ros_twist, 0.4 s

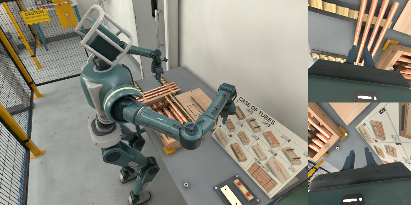R 492 -366 183, -1 0 -100, 89 -46 -1, 30. L 425 250 120, 1 1 -100, 0 -100 -1, 23. Base. Camera -55 -860 941, 27 70 -66, 90 -42 -8

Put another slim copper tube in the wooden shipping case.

right_twist: {linear: {x: 0.000, y: 0.000, z: 0.000}, angular: {x: 0.00, y: 0.00, z: 0.00}}
right_gripper: {position: 0.030}
left_twist: {linear: {x: -0.007, y: 0.005, z: -0.011}, angular: {x: 0.00, y: 0.01, z: -0.01}}
left_gripper: {position: 0.023}
cmd_vel: {linear: {x: 0.000, y: 0.000}, angular: {z: 0.000}}
